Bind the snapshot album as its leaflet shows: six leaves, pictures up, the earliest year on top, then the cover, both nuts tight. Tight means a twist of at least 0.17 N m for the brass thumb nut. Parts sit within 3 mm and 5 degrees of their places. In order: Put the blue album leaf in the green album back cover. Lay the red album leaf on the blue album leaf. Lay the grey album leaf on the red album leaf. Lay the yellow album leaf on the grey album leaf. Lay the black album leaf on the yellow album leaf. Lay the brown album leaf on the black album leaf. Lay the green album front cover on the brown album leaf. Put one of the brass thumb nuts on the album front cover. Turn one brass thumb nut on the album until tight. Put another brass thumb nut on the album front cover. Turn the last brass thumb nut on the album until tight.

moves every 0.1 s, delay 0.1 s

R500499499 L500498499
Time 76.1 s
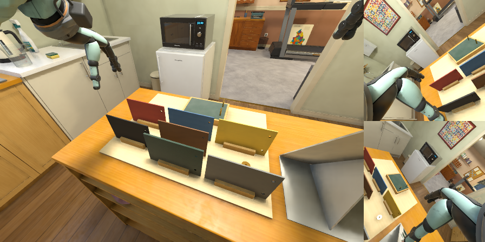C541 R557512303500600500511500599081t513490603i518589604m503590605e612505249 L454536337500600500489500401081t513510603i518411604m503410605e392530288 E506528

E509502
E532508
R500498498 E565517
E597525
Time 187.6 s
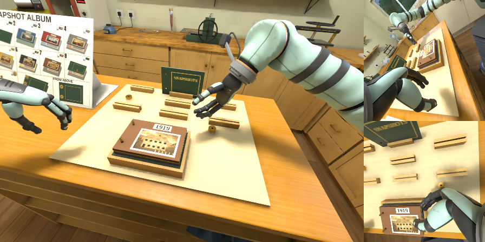C541 R513554330414537465529592527029t512518604i520560605m505560605e600541295 L429560312500600500409500459036t513485604i520437605m506436605e375543245 E490523

R502479516518498499500
R503481517518498499500
R503483519518498499500
R504485522518498499500
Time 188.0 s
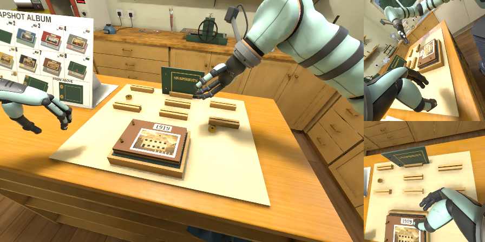C541 R514545339416548475529578555029t512518604i520559605m505560605e598535295 L429560312500600500409500459036t513485604i520437605m506436605e375543245 E490523

R505488524518499499500
R506491526518499499500
R507494529518498499500
R507496531519498499500
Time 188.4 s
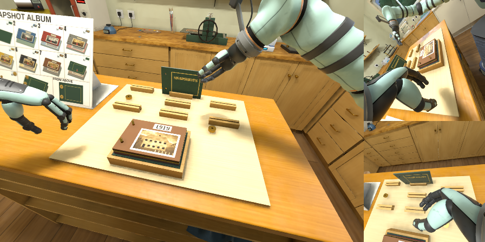C541 R516541350418555485528562573029t512518604i520559605m505560605e598534295 L429560312500600500409500459036t513485604i520437605m506436605e375543245 E490523

R507498532519498499500
R507498532518498499500
R508498533518499500500
R508498533519499500500
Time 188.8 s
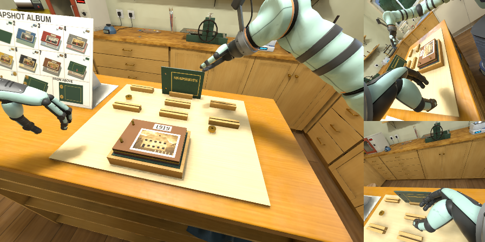C541 R520541368419559499525536590029t512518604i520559605m505560605e597537296 L429560312500600500409500459036t513485604i520437605m506436605e375543245 E490523

R507499532519498499500
R505504529518498499500
R503510525518499499500
R500516517516499500500
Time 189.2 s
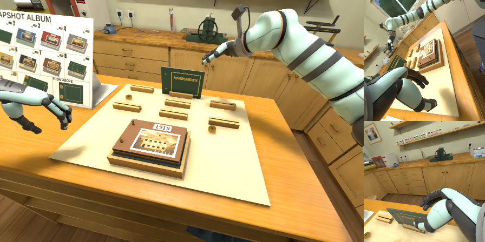C541 R522542380420559511523513596029t512518604i520559605m505560605e595540298 L429560312500600500409500459036t513485604i520437605m506436605e375543245 E490523

R498519508512499500500
R498513502507500500500
hold
hold
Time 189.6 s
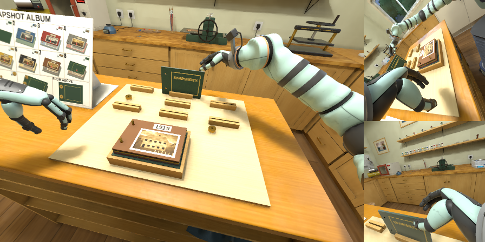C541 R521548384420557519522498598029t512518604i520559605m505560605e596547298 L429560312500600500409500459036t513485604i520437605m506436605e375543245 E490523

hold
R498505499t500502500i500498500m500497500
R496512499t500504500i500496500m500495500
R495516499i500496500m500495500
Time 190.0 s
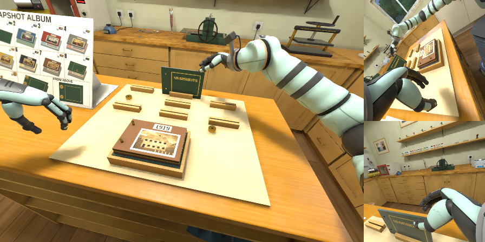C541 R520551384420557519522498598025t512520604i520558605m505557605e596549298 L429560312500600500409500459036t513485604i520437605m506436605e375543245 E490523

R495516499t500504500i500496500m500495500
R496516499t500504500i500496500m500495500
R496513499t500504500i500496500m500495500
R498507499t500504500i500495500m500495500
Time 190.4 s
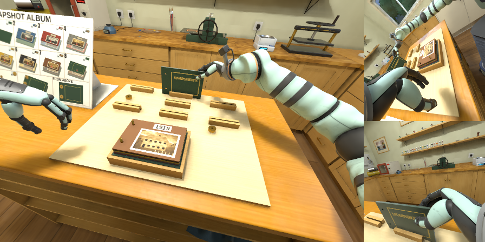C541 R518559384420557519522498598015t512525604i520553605m505551605e596552298 L429560312500600500409500459036t513485604i520437605m506436605e375543245 E490523

Rt500504500i500495500m500495500
Rt500504500i500495500m500494500
Rt500504500i500495500m500494500
Rt500504500i500495500
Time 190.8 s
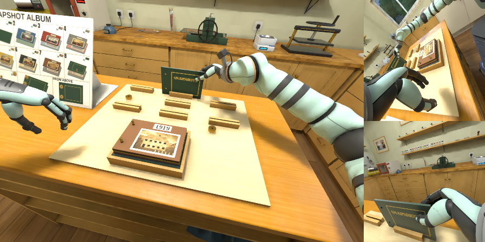C541 R518559384420557519522498598006t513529604i520548605m505546606e596553298 L429560312500600500409500459036t513485604i520437605m506436605e375543245 E490523

Rt500499500i500495500m500499499
Rt501513496i499495498m499493496
Rt503526488i497489494m498487492
Rt505535480i496486491m498483489
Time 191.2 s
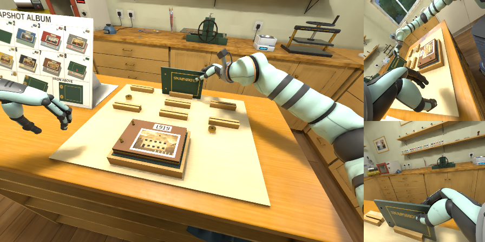C541 R518559384420557519522498598001t512530604i520543605m505544605e596553298 L429560312500600500409500459036t513485604i520437605m506436605e375543245 E490523

Rt505533481
Ri496484492m497482489
R500497498
R500488498
R500479499
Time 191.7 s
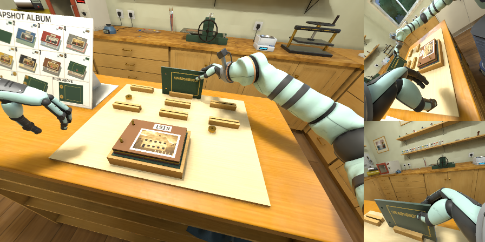C541 R518559384420557519522498598000t512532604i519543605m505543605e595552298 L429560312500600500409500459036t513485604i520437605m506436605e375543245 E490523

R501475499
R501476498
R500485498
R500494499
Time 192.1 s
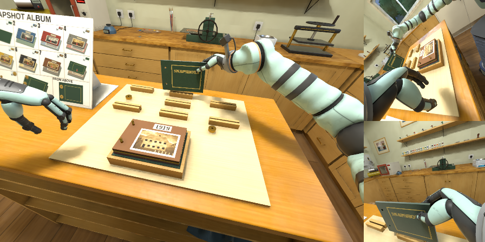C541 R518550384420557519522498598000t512532604i519544605m505543605e595548299 L429560312500600500409500459036t513485604i520437605m506436605e375543245 E490523

hold
hold
R500493493492500503500
R499488488485501504500
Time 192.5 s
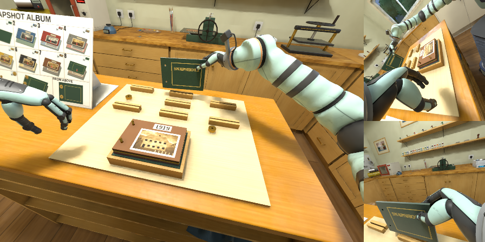C541 R518549384420557519522498598000t512532604i519544605m505543605e594547299 L429560312500600500409500459036t513485604i520437605m506436605e375543245 E490523

R498486486483501504500
R497486485482500505500
R497488484482500505500
R496490481482501504500
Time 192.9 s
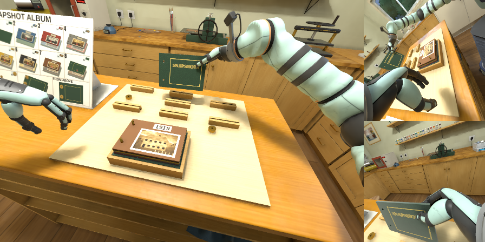C541 R517544379417555506522524594000t513532604i519544605m505543605e592542300 L429560312500600500409500459036t513485604i520437605m506436605e375543245 E490523

R495493476481501503500
R493495470481501502500
R491499464482500502500
R490503459482500502500
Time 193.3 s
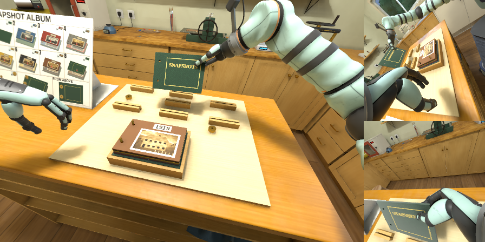C541 R514541368414550492522551583000t513532604i519544605m505543605e592537299 L429560312500600500409500459036t513485604i520437605m506436605e375543245 E490523

R490505456481500501500
R490506456481500501500
R489506456481500501500
R489506457481500501500
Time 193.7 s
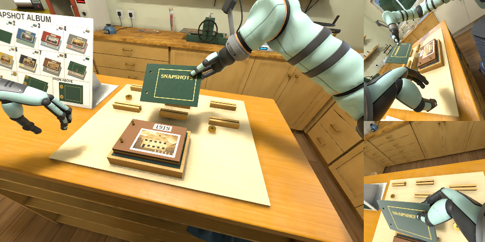C541 R509544349412544480521572566000t513532604i519544605m505543605e595537297 L429560312500600500409500459036t513485604i520437605m506436605e375543245 E490523

R490506459481500502500
R491507463481500502500
R492510469481500502500
R494511476481500502500
